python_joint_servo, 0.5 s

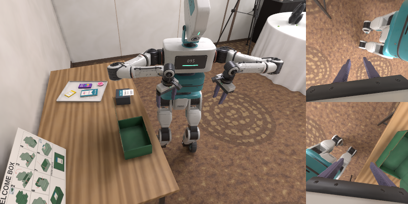R joints 96 48 -84 129 110 -97 53, 286 -166 201, -17 -1 -99, 50 -86 -8, 105. L joints 96 50 -83 130 110 -98 12, 284 175 201, -17 0 -99, -93 -34 16, 50. Torso joints 351. Base. Camera 1168 -302 953, -76 5 -65, 6 100 0
right.servo_j([1.679, 0.836, -1.462, 2.260, 1.918, -1.697, 0.926])
right.gripper.move(0.105)
left.servo_j([1.671, 0.871, -1.448, 2.272, 1.921, -1.707, 0.215])
left.gripper.move(0.050)
torso.move(0.351)
base.move(0.000, 0.000, 0.000)

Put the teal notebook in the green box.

right.servo_j([1.677, 0.840, -1.461, 2.259, 1.920, -1.698, 0.922])
left.servo_j([1.670, 0.865, -1.449, 2.267, 1.922, -1.707, 0.215])
base.move(0.026, -0.002, -0.169)
